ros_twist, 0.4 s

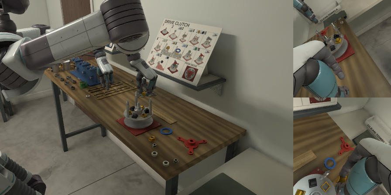R 600 -277 205, -6 17 -98, 38 -91 -18, 4, tips 21 41 153, 24 75 154, 9 55 79. L 560 50 137, 0 1 -100, -6 100 1, 8, tips 21 -38 153, 23 -79 155, 9 -54 93. Base. Camera -63 -1185 702, 54 73 -42, 80 -60 0

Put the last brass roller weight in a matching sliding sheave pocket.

right_twist: {linear: {x: -0.005, y: 0.000, z: -0.155}, angular: {x: 0.13, y: 0.04, z: -0.65}}
right_gripper: {position: 0.000}
right_thumb: {thumb_x: 0.000, thumb_y: 0.000, thumb_z: 0.000}
right_index: {index_x: 0.000, index_y: 0.000, index_z: 0.000}
right_middle: {middle_x: 0.000, middle_y: 0.000, middle_z: 0.000}
left_twist: {linear: {x: 0.000, y: 0.000, z: 0.000}, angular: {x: 0.00, y: 0.00, z: 0.00}}
left_gripper: {position: 0.009}
left_thumb: {thumb_x: 0.000, thumb_y: 0.000, thumb_z: 0.000}
left_index: {index_x: 0.000, index_y: 0.000, index_z: 0.000}
left_middle: {middle_x: 0.000, middle_y: 0.000, middle_z: 0.000}
cmd_vel: {linear: {x: 0.000, y: 0.000}, angular: {z: 0.000}}
